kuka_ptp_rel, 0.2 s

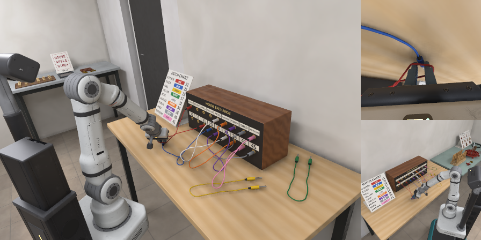R joints 6 -1 140 66 13 -84, 492 -1 25, 58 14 -80, -28 96 -3, 14. Torso joints 290. Base. Camera -424 -698 682, 77 48 -43, 48 -87 -11

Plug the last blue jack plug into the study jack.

PTP_REL {A1 -0.43, A2 0.66, A3 -0.78, A4 -0.65, A5 -0.18, A6 1.01}
GRIP(29.7)
